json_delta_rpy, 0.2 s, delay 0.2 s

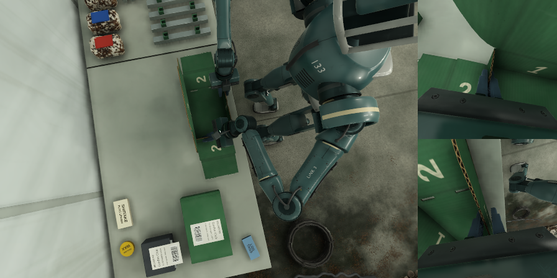R 378 7 859, -1 26 -97, -100 -9 -1, 18. L 476 195 859, 70 7 -71, 9 -100 0, 2. Base. Camera 480 335 1822, -2 -14 -99, -99 11 0

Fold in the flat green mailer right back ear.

{"right": {"position": {"x": 1.7, "y": -7.8, "z": 30.8}, "rotation": {"roll": 0.2, "pitch": -0.1, "yaw": 0.0}, "grip": 0.21}, "left": {"grip": 0.00}}
